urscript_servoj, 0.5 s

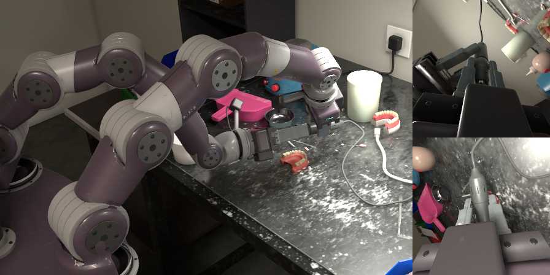R joints 4 44 9 65 29 44 4, 659 -153 129, 37 31 -87, -34 -83 -44, 26. L joints -36 47 21 87 17 -64 -157, 613 -132 124, 94 -34 -6, 27 83 -50, 23. Torso joints 594. Camera -198 -897 835, 49 68 -54, 77 -63 -9
servoj([0.0625, 0.7620, 0.1637, 1.1260, 0.4998, 0.7670, 0.0732]) # right
rq_move(184) # right
servoj([-0.6199, 0.8257, 0.3715, 1.5219, 0.3049, -1.1121, -2.7458]) # left
rq_move(193) # left
set_torso([0.594])

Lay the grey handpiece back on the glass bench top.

servoj([0.0605, 0.7615, 0.1611, 1.1254, 0.4884, 0.7681, 0.0826]) # right
rq_move(255) # right
servoj([-0.6223, 0.8199, 0.3756, 1.5312, 0.3076, -1.1156, -2.7538]) # left
rq_move(166) # left
